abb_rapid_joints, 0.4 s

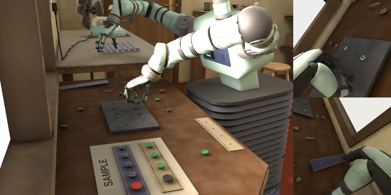R joints 77 103 -44 121 114 -68 39, 521 -296 164, 0 0 -100, 91 42 0, 81, tips 13 -10 103, 18 89 104, 3 90 105. L joints 116 70 -103 117 74 -48 72, 565 124 42, 0 0 -100, -87 50 0, 3, tips 15 -27 91, 16 -48 92, 5 -37 54. Torso joints 103. Base. Camera 926 990 406, -40 -85 -34, -91 42 0
T_ROB_R: MoveAbsJ [76.6,103.1,-44.0,120.9,114.4,-67.6,38.7], vmax, fine, tool0;
T_ROB_R: g_MoveTo 80.6;
T_ROB_R: Set_thumb [12.6,-10.3,103.3];
T_ROB_R: Set_index [17.8,89.0,104.3];
T_ROB_R: Set_middle [3.4,89.6,105.3];
T_ROB_L: MoveAbsJ [115.6,69.7,-102.6,117.3,74.4,-47.9,72.3], vmax, fine, tool0;
T_ROB_L: g_MoveTo 3.2;
T_ROB_L: Set_thumb [14.7,-26.7,90.6];
T_ROB_L: Set_index [15.7,-47.7,91.5];
T_ROB_L: Set_middle [5.3,-37.4,54.1];
Set_torso [103.0];
Set_base [0.0,0.0,0.0];

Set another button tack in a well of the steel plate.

T_ROB_L: MoveAbsJ [113.2,67.9,-102.5,116.8,71.1,-48.2,74.7], vmax, fine, tool0;
T_ROB_L: g_MoveTo 0.0;
T_ROB_L: Set_thumb [15.2,-30.5,89.2];
T_ROB_L: Set_index [16.3,-44.1,89.7];
T_ROB_L: Set_middle [5.3,-37.4,54.0];
Set_base [-0.1,0.1,0.0];
